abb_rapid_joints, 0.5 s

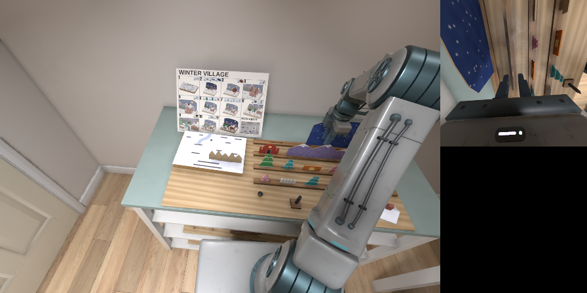R joints 30 38 6 92 -4 51 -110, 557 -241 947, 0 2 -100, -100 5 1, 19. Torso joints 536. Base. Camera 1 153 1543, 64 3 -77, 5 -100 0
MoveAbsJ [30.4,37.6,6.1,92.1,-3.6,51.1,-110.4], vmax, fine, tool0;
g_MoveTo 18.8;
Set_torso [535.7];
Set_base [0.0,0.0,0.0];

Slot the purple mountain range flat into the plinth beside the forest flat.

MoveAbsJ [32.0,39.7,5.9,89.5,-3.8,51.6,-112.1], vmax, fine, tool0;
